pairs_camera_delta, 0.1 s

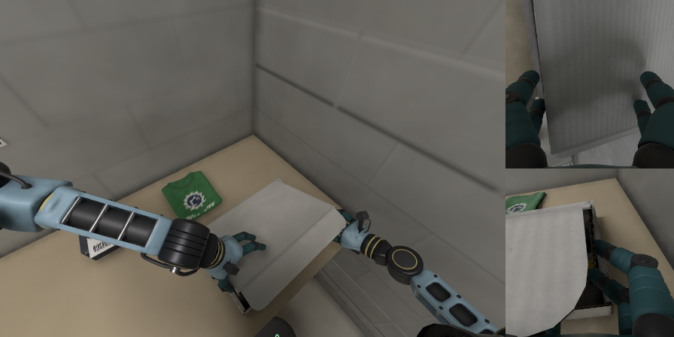R 227 156 626, -56 -31 77, 82 -34 46, 0, tips 20 -3 130, 19 10 131, -19 4 130, -19 -5 130. L -28 237 498, 38 51 77, 63 -75 18, 108, tips 19 62 131, 19 -62 131, -19 -61 131, -19 62 131. Base. Head -3 49. Camera 678, 0 -66 -75

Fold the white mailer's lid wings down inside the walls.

R: position x=+0 y=+5 z=+4 rotation rx=+0.6 ry=-0.2 rz=+0.2 thumb thumb_x=+0 thumb_y=+20 thumb_z=-11 index index_x=-2 index_y=-36 index_z=-27 middle middle_x=+0 middle_y=-31 middle_z=-24 ring ring_x=+0 ring_y=+31 ring_z=-23 | L: position x=+2 y=+3 z=+4 rotation rx=+1.0 ry=-0.1 rz=+0.3 grip=-1 index index_x=+0 index_y=+0 index_z=+0 middle middle_x=+0 middle_y=+6 middle_z=+2 ring ring_x=+0 ring_y=+0 ring_z=+0 | base forward=+0 left=+0 turn_left=+0.0
